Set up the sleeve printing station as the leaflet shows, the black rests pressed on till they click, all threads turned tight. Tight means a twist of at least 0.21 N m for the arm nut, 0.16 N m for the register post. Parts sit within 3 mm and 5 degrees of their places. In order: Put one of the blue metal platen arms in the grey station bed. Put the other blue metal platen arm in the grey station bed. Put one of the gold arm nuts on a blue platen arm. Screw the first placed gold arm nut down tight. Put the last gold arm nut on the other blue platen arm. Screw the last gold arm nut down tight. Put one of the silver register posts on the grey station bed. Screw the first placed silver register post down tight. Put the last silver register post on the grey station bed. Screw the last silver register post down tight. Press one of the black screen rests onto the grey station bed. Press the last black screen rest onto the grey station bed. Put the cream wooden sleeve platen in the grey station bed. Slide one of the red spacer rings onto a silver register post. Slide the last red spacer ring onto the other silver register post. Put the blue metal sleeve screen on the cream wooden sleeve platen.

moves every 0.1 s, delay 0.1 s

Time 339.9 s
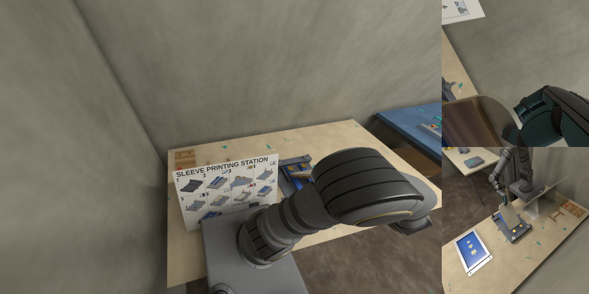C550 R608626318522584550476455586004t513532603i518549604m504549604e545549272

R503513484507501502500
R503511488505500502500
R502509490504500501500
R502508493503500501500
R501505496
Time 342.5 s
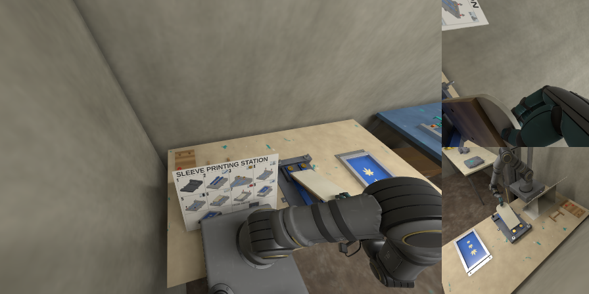C550 R612645299516564575488426566004t513531603i518548604m504549605e576567267

R502523489509501504500e523528479
R502522490508501504500e518527475
R501520492508501504500t501519492i499491497e515526475
R501518493507501503500e511524476
R500515495506501502500e507520479
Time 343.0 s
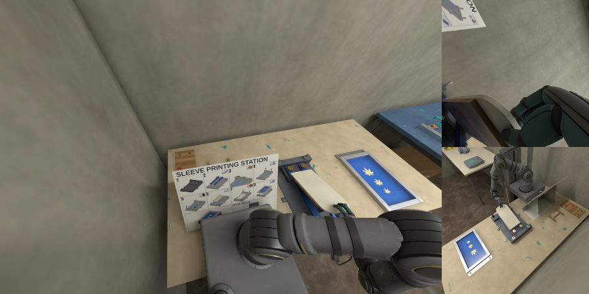C550 R613654295513555583493417556005t513531604i518548604m504549605e583577259

R501511497e504515483
R500507499502500501500e501509487
hold
hold
hold
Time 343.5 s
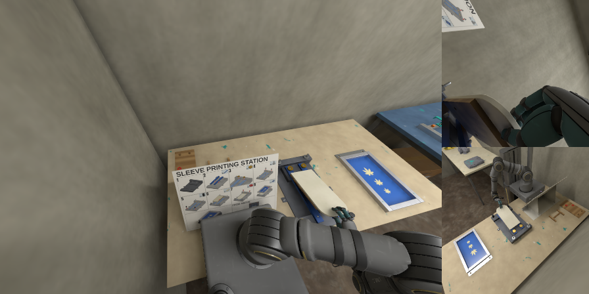C550 R613658294513550585495414551005t513531604i518548604m504549605e585583251

R500501500
R500504499500501501500e501506493
R499508497502501502500e502512487
R499511496504501502500e503517485
R500513496505500502500e504521485
R500514496505500501500e503522485
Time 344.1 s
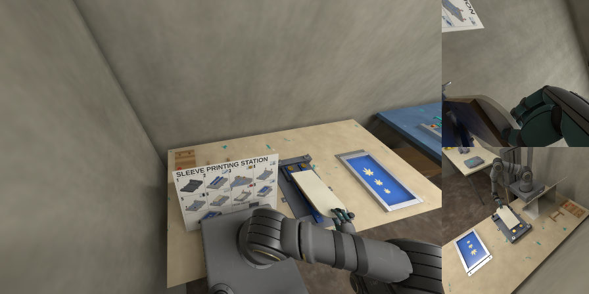C550 R613660293512548587497413549005t513531604i518548604m504549605e586587248

R500514497504501501500e502521486
R500512498503501501500e501518488
R500509499503500501500e500515489
R500507499e499513489
R501505500501499501500e499510492
